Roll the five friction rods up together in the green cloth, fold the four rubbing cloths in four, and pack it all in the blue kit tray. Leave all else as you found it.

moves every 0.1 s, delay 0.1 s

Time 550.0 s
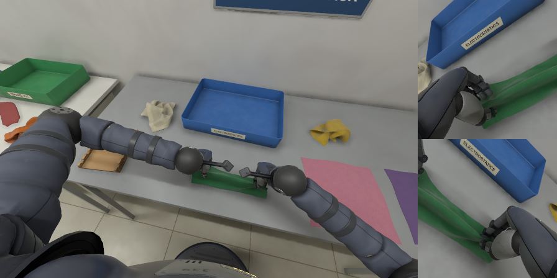C552 R545647311491599487514514598000t515540623i521552626m504550625r487547622l472549610e607615244 L498648324505599488481489402020t515471624i521436625m504436625r487435622l473433609e413577315 E510552

L500502499502500499500
L500502499t500498500i500501500m500501500r500501500l500501500
L500503498502500500500t500499500
L500503499t500496500i500504500m500504500r500505500l500505500
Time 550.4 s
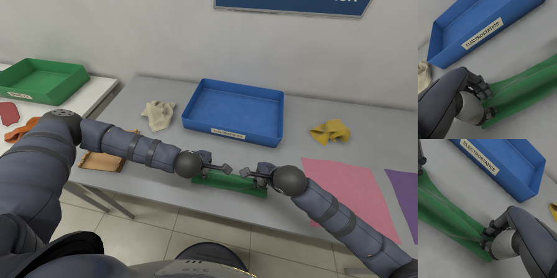C552 R545647311491599487514514598000t515540623i521552626m504550625r487547622l472549610e607615244 L498649323505599491481492402019t515470624i521436625m504436625r487435622l473433609e413578315 E510552

L499503498502500499500t500495500i500505500m500505500r500505500l500505500e500500500
L499503499502500499500i500505500m500506500r500506500l500506500
Lt500495500i500505500m500506500r500506500l500506500
Lt500496500i500505500m500506500r500506500l500506500
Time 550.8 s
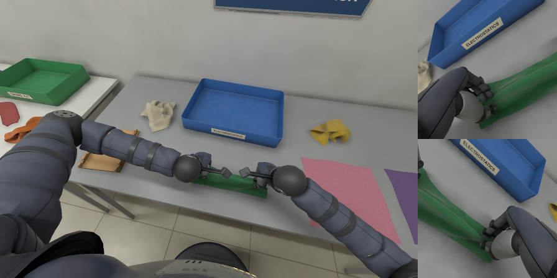C552 R545647311491599487514514598000t515540623i521552626m504550625r487547622l472549610e607615244 L498650323506600493481495402009t515465624i521441626m504442626r487442622l473440610e413578315 E510552

Lt500496500i500506500m500506500r500506500l500506500
Lt500495500i500506500m500506500r500506500l500506500
Lt500495500i500506500m500506500r500506500l500506500
Lt500494500i500506498m500505499
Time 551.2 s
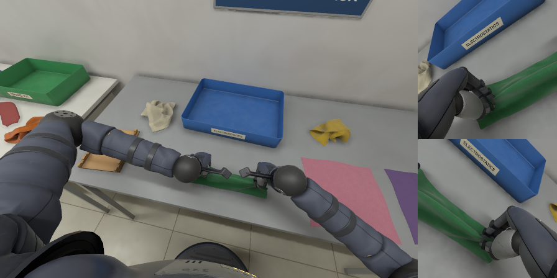C552 R545647311491599487514514598000t515540623i521552626m504550625r487547622l472549610e607615244 L498650323506600493481495402000t515461625i521447626m504450626r487449622l472447610e413578315 E510552

Lt500493499i500506498
Lt500493498
Lt501485495i499508497m501504498
L500499499t502479492i498512495m501506497
